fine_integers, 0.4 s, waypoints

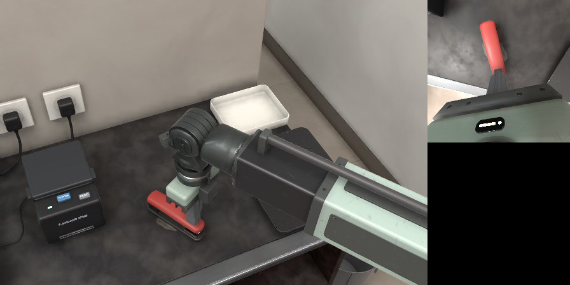R 401 -530 854, 0 -1 -100, -87 -50 0, 0. Camera 633 20 1737, -30 -61 -74, -91 41 3
40101,-52961,85405,27138,-15686,47,0

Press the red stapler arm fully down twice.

40169,-53065,88828,27171,-15697,-29,0
